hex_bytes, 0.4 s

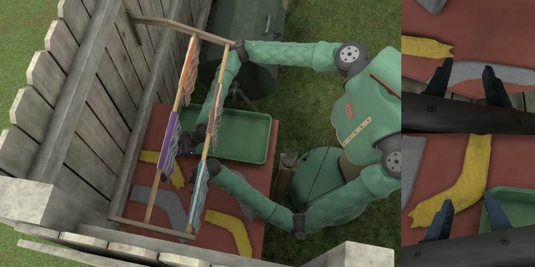R -258 1712 682, -67 74 -11, -15 0 99, 44. L -183 1748 506, -50 85 -14, 27 0 -96, 44. Base. Camera 1820, -7 91 41, 100 8 0

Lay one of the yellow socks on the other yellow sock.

A078B9B607EE7B680BA086F36269B17FC8627FE9FF800800800
